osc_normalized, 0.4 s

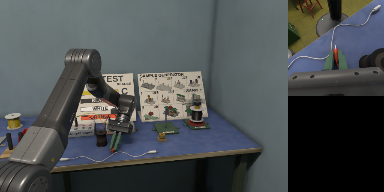R 525 181 18, -63 -18 -76, -28 96 0, 11. Base. Camera -83 -516 535, 73 62 -29, 65 -76 0

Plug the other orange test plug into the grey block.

[0.094, 0.100, 0.335, 0.263, -0.322, 0.167, 1.00, 0.000, 0.000, 0.000]
